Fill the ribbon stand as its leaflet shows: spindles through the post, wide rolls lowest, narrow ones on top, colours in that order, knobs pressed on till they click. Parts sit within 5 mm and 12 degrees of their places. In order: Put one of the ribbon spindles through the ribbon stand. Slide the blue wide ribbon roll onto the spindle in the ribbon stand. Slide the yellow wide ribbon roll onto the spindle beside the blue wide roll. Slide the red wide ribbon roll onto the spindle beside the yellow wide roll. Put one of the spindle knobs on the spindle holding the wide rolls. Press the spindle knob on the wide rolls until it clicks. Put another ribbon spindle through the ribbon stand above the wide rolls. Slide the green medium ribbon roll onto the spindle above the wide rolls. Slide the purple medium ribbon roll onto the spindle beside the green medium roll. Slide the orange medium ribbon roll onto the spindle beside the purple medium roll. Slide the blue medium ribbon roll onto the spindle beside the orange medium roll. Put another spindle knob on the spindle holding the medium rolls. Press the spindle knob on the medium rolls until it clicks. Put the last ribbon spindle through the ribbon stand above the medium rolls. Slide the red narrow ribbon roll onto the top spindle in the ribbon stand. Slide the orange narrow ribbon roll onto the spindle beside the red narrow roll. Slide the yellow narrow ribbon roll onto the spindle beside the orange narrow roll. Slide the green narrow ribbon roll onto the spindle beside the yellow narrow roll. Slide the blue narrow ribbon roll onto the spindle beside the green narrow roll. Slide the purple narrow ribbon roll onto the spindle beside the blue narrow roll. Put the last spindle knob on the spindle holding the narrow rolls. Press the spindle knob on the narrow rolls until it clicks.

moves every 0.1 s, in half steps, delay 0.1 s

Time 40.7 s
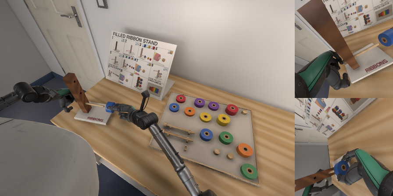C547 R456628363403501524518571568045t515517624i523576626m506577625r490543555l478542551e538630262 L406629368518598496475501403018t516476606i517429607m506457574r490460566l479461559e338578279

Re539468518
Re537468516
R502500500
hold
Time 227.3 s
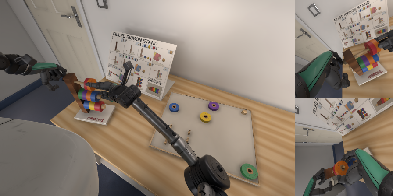C547 R442594366404498526518571568050t515514624i524579625m506578626r490543556l478541551e538611281 L406594368518598496475500403018t517476606i517430607m506456574r490460566l478461559e340570282

Rt500497500r500499504l500499503
Rr500498507l501498506
Li500500501
Rr499500503l500500503
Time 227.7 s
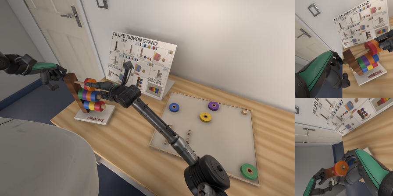C547 R442594366404498526518571568057t515511624i524582625m506583626r490541560l478540554e538611281 L406594368518598496475500403018t517476606i517430607m506456574r490460566l478461559e340570282

Rr500500502l500500502
Rr500500502l500500502
hold
R512498497r500499501 Li500499499
R530498491
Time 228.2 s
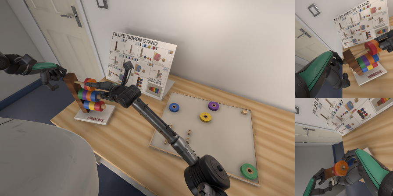C547 R443593366404498526517571568058t515510624i524582625m506583626r490541565l479539559e538611281 L406594368518598496475500403018t517476606i517430608m506456574r490460566l478461559e340570282

R559500487498500496500
R585504482496500490500
R601508483493500480500e571476471
R607514487491500470500e569462477 Li500501500
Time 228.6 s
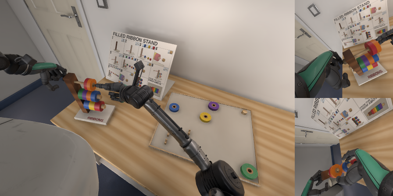C547 R455594364404503527521571567058t515510624i524582625m506583626r490540566l479540559e545611277 L406594368518598496475500403019t517476606i517429607m506456574r490460566l478461559e340570282

R607516491490500461500e561456481
R607520491488500459500e553458483
R605520491488500459500e547458484 Li500500501
R604520493488502459500e541460484
